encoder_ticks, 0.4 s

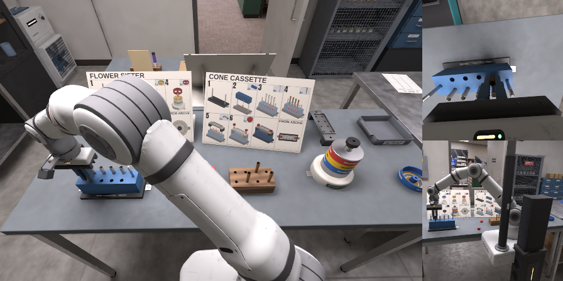R joints -57 42 81 0 57 60, 401 527 106, 0 0 -100, 5 100 0, 10. Torso joints 553. Base. Camera 3 145 684, 68 -4 -73, -6 -100 0
1398,2523,2967,2047,2700,2729,10,553,0,0,2048

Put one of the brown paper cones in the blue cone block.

1398,2523,2966,2047,2702,2726,22,553,0,0,2048
